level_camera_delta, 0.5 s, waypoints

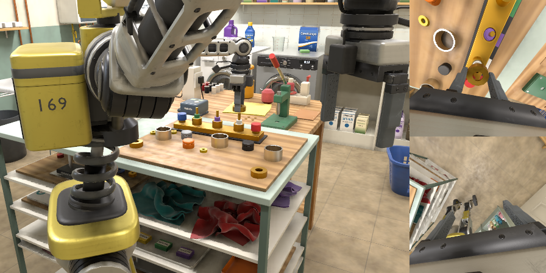R 213 168 511, 0 100 0, 33 0 -95, 110. L 122 355 1290, 0 100 0, 31 0 95, 46. Base. Camera 482, 0 34 94, 100 0 0

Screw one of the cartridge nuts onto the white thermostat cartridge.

R500500500 L500520499500500500490 B500500500
